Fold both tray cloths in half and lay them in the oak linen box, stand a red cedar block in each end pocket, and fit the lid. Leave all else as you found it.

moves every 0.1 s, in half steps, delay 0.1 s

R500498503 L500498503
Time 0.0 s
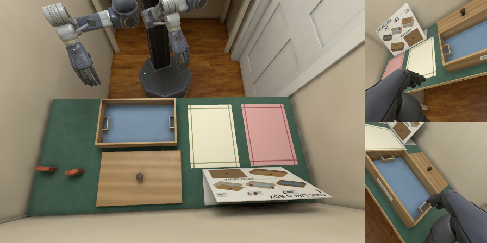C571 R411675367500600500541500409096t515488623i521606624m504606625r487607622l472604602e368677435 L504684397500600500459500591096t515512623i521394624m504394625r487393622l472396602e468687469

hold
R503498503 L503500503i501500500r500511501l500502501
R503498503 L503500503i502500500m501500500r500542494l502524507
Li502500500m502500500r502563467l506554496
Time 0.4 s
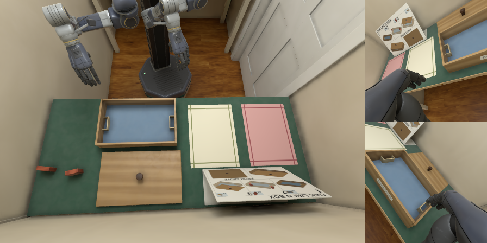C571 R411675367500600500541500409096t515488623i521606624m504606625r487607622l472604602e368677435 L504684397500600500459500591096t515512623i522394624m504394625r487400622l472398603e468687469

Lr503551448l507561468
Ll504537454
Ll502511463
Ll500500484
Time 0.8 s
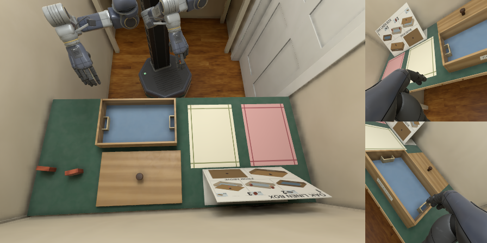C571 R411675367500600500541500409096t515488623i521606624m504606625r487607622l472604602e368677435 L504684397500600500459500591096t515512623i523394624m506394625r490460572l478462569e468687469

Lr500499495l501500495
Ll500500498
Ri501500500r500489501l500498501
Ri502500500m501500500r500458494l502476507
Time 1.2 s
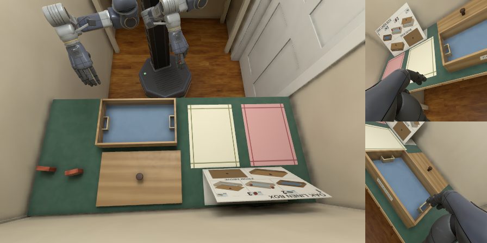C571 R411675367500600500541500409096t515488623i521606624m504606625r487606622l472604602e368677435 L504684397500600500459500591096t515512623i523394624m506394625r490460567l479461560e468687469

Ri502500500m502500500r502437467l506446496
Rm502500500r503449447l507439468
Rr502477457l505461455
Rl501489465
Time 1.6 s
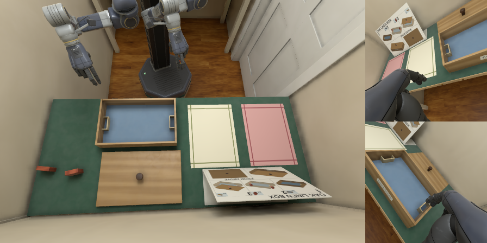C571 R411675367500600500541500409096t515488623i523606624m506606625r490540580l478541587e368677435 L504684397500600500459500591096t515512623i523394624m506394625r490460566l479461560e468687469

Rr500500496l500501484
Rr500500498l500501494
Rr500501495l501500497 B505499495
Rr500500498 B517498481
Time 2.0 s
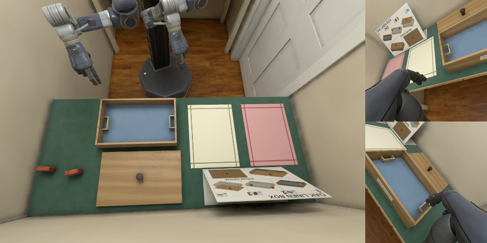C571 R411675367500600500541500409096t515488623i523606624m506606625r490540570l478539561e368677435 L504684397500600500459500591096t515512623i523394624m506394625r490460566l479461560e468687469

Rr500500498 B531495464
Rr500500499 B542493452
B546492448
B543492452
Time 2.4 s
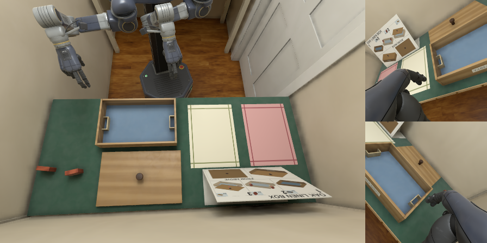C571 R399675361500600500530500405096t515488623i523606624m506606625r490540567l479539560e365677434 L496684380500600500470500595096t515512623i523394624m506394625r490460566l479461560e468687458

B533494462
B519497477
hold
hold
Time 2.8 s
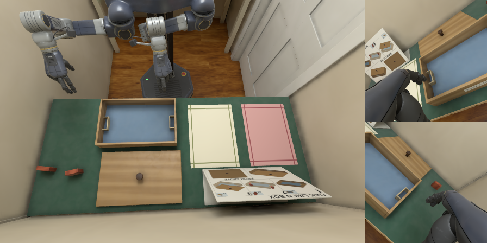C571 R388675357500600501520501402096t515488623i523606624m506606625r490540567l479539560e361677434 L486685366500600501480499598096t515512623i523394624m506394625r490460566l479461560e467687445

hold
hold
hold
hold
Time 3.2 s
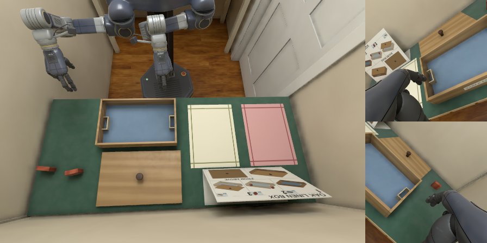C571 R389675358500600500521500402096t515488623i523606624m506606625r490540567l479539560e361677434 L487684368500600500480500598096t515512623i523394624m506394625r490460566l479461560e467687445

hold
hold
hold
hold
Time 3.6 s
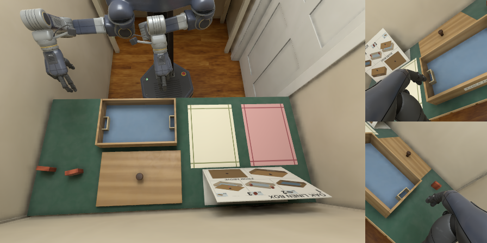C571 R389675358500600500521500402096t515488623i523606624m506606625r490540567l479539560e361677433 L487684367500600500480500598096t515512623i523394624m506394625r490460566l479461560e467687445

R501496502 L501496502
R501488502e500490500 L501488502e500490500
R503476503e500478500 L503476503e500478500
R503464503e500468500 L503466503e500466500
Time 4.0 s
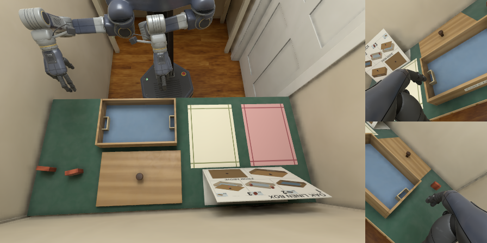C571 R389673357500600500521500402096t515488623i523606624m506606625r490540567l479539560e361676433 L487682367500600500480500598096t515512623i523394624m506394625r490460566l479461560e467686445

R503454503e500460497 L503456503e500458497
R503450503e500456497 L501452502e500456497
R501454502e500458497 L501454502e500456497
R500460503e500464500 L501460504e500462500
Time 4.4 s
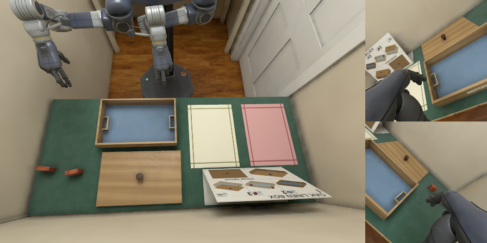C571 R389663358500600500521500402096t515488623i523606624m506606625r490540567l479539560e362667433 L487673367500600500480500598096t515512623i523394624m506394625r490460566l479461560e467677444

R500462503e500466500 L501462504e500464500
R503462503e500466500 L501464502e500464500
R503464503e500466500 L501464502e500466500
R503464503e500468500 L503464503e500466500
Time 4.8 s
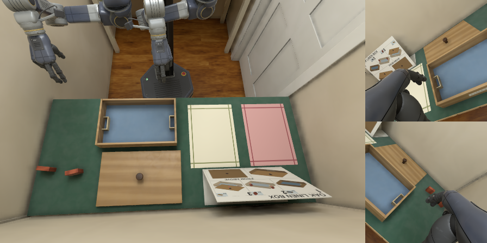C571 R389655358500600500521500402096t515488623i523606624m506606625r490540567l479539560e362658433 L487665367500600500480500598096t515512623i523394624m506394625r490460566l479461560e467668444

R501466502e500468500 L503466503e500468500
R501466502e500468500 L503466503e500468500
R503466503e500468500 L501466502e500468500
R503466503e500470500 L501468502e500468500
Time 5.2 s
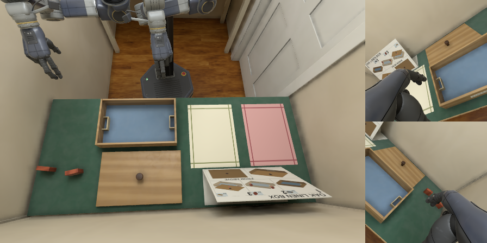C571 R389647357500600500521500402096t515488623i523606624m506606625r490540567l479539560e362651433 L487657367500600500480500598096t515512623i523394624m506394625r490460566l479461560e467661444

R501468504e500472500 L503470503e500470500
R501468504e500470500 L501468504e500470500
R503468503e500470500 L501468504e500470500
R501470502e500472500 L503470503e500472500
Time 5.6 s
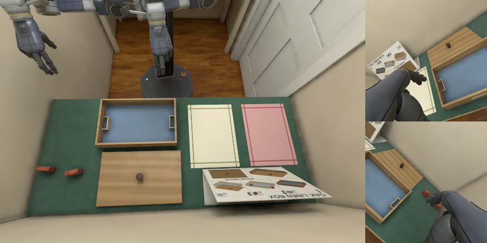C571 R389640358500600500521500402096t515488623i523606624m506606625r490540567l479539560e362644433 L487650367500600500480500598096t515512623i523394624m506394625r490460566l479461560e467654444

R501470502e500474500 L503472503e503472500
R503472503e498472501 L501472502e501470502
R503478503e500478503 L501480502e500476503
Re500490503 L503492503e500490503
